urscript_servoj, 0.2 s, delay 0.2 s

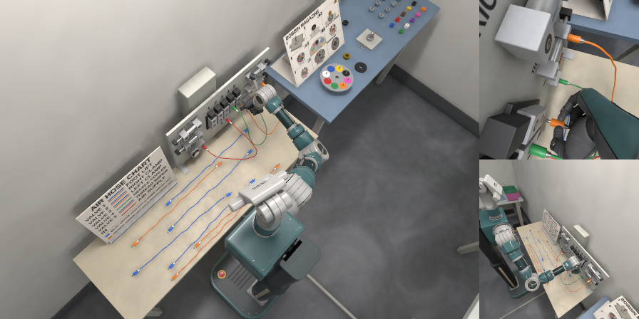R joints 10 49 7 90 49 -86 104, 524 -445 178, 44 57 -69, -5 -76 -65, 1, tips 17 35 106, 18 57 108, 6 45 63, -10 43 56, -22 41 51. Torso joints 783. Base. Camera -30 269 1702, 23 -31 -92, -73 -68 4
servoj([0.1697, 0.8627, 0.1218, 1.5640, 0.8633, -1.4934, 1.8108])
rq_move(253)
set_thumb([0.017, 0.035, 0.106])
set_index([0.018, 0.057, 0.108])
set_middle([0.006, 0.045, 0.063])
set_ring([-0.010, 0.043, 0.056])
set_little([-0.022, 0.041, 0.051])
set_torso([0.783])
set_base([0.000, 0.000, 0.0000])

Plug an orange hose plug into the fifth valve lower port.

servoj([0.2311, 0.8490, 0.0837, 1.5228, 0.8399, -1.5045, 1.8326])
rq_move(255)
set_thumb([0.018, 0.042, 0.103])
set_index([0.019, 0.051, 0.104])
set_ring([-0.010, 0.044, 0.055])
set_little([-0.021, 0.041, 0.051])
set_base([0.000, 0.000, -0.0003])
